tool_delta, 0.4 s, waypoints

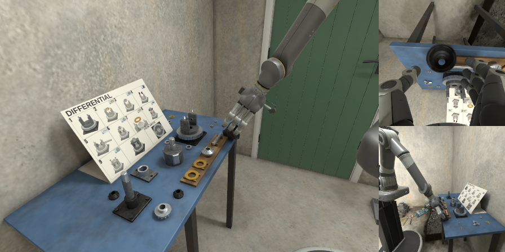R 181 430 822, -44 86 24, -48 0 -88, 102, tips 0 -64 176, 30 62 178, 0 62 178, -30 62 178. Base. Camera 520, -3 47 88, 100 7 0

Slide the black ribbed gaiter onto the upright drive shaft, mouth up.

R525498538496476495501t500500500i500500500m500500500r500500500 B500500500
